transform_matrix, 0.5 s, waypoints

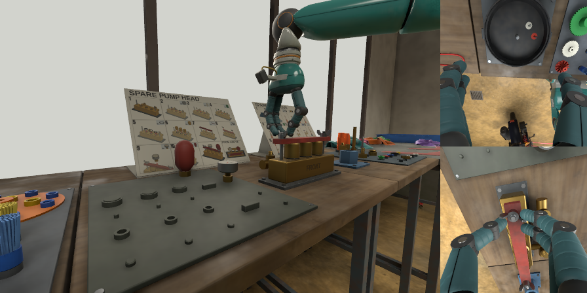R 455 -441 129, 0 1 -100, 99 -12 0, 19, tips 0 -18 146, 12 17 147, -12 18 146. L 400 484 192, 0 0 -100, 0 -100 0, 126, tips 0 75 145, 12 -74 147, -12 -74 147. Base. Head -34 6. Camera 163 -52 133, 82 -56 -10, -57 -82 0
right matrix: 0.117 0.993 0.003 0.455 0.993 -0.117 0.007 -0.441 0.008 0.002 -1.000 0.129; gripper: 0.019; thumb: 0.000 -0.018 0.146; index: 0.012 0.017 0.147; middle: -0.012 0.018 0.146
left matrix: 1.000 0.000 -0.001 0.400 0.000 -1.000 0.001 0.484 -0.001 -0.001 -1.000 0.192; gripper: 0.126; thumb: 0.000 0.075 0.145; index: 0.012 -0.074 0.147; middle: -0.012 -0.074 0.147
base: 0.000 0.000 0.000
head: -0.601 0.101

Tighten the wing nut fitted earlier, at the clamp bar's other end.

right matrix: 0.587 0.809 0.006 0.453 0.809 -0.587 0.005 -0.439 0.007 0.002 -1.000 0.128; gripper: 0.018; thumb: 0.000 -0.018 0.145; index: 0.012 0.016 0.146; middle: -0.012 0.017 0.146
